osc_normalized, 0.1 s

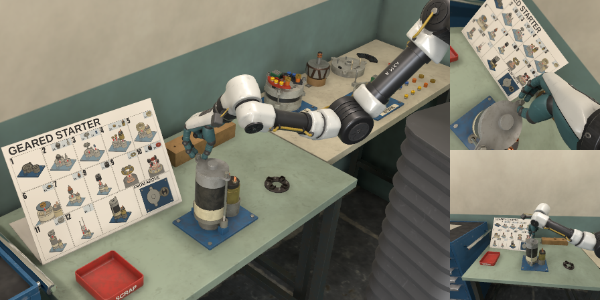R 551 -401 207, -1 0 -100, 57 -83 0, 15, tips 15 32 124, 24 61 125, 6 62 125, -10 40 64, -22 39 57. Base. Camera 1197 760 1107, -44 -71 -56, -86 50 5

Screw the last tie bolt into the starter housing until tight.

[-0.001, -0.002, 0.001, -0.001, 0.000, 0.300, 0.69, 0.000, 0.000, 0.000, 0.000, 0.000, 0.000, 0.000, 0.000, 0.000, 0.000, 0.000, 0.000, 0.001, -0.001, 0.007, 0.000, 0.000, 0.000]
